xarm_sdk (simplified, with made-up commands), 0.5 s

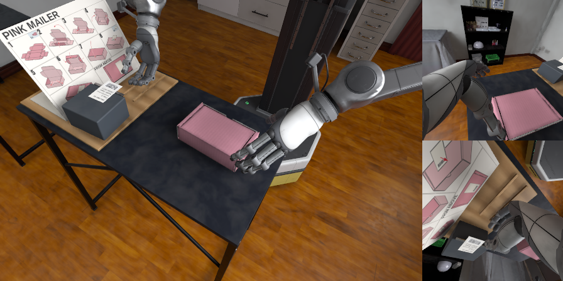R 635 -339 829, 95 14 -27, -30 21 -93, 30, tips 15 28 134, 24 74 135, 7 74 135, -11 75 132. L 677 71 865, -2 -62 -79, -100 3 0, 104, tips 7 26 126, 25 -129 124, 6 -129 125, -11 -130 120. Base. Camera 1060 160 1308, -57 -28 -78, -52 85 7
right.set_servo_cartesian([634.9, -339.5, 828.5, -106.3, 13.9, -85.3])
right.set_gripper_position(245)
right.move_thumb(14.8, 27.7, 134.4)
right.move_index(24.4, 73.6, 135.5)
right.move_middle(6.9, 73.8, 135.2)
right.move_ring(-11.2, 74.6, 131.6)
left.set_servo_cartesian([676.8, 71.3, 865.0, 179.8, -38.2, -91.5])
left.set_gripper_position(850)
left.move_thumb(6.9, 25.5, 125.9)
left.move_index(25.1, -128.9, 123.7)
left.move_middle(6.2, -129.1, 124.8)
left.move_ring(-11.1, -130.3, 120.4)
base.move(0.0, 0.0, 0.0)

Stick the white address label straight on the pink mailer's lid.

right.set_servo_cartesian([639.7, -357.0, 827.8, -104.5, 4.2, -71.0])
right.set_gripper_position(246)
right.move_thumb(15.0, 27.6, 134.6)
right.move_index(25.1, 73.8, 135.4)
right.move_middle(7.0, 74.0, 135.2)
left.set_servo_cartesian([676.7, 70.4, 865.2, 179.8, -38.2, -91.5])
left.move_thumb(6.6, 27.2, 124.9)
left.move_index(25.1, -129.3, 123.8)
left.move_middle(6.7, -129.1, 124.7)
base.move(0.1, 0.0, 0.0)
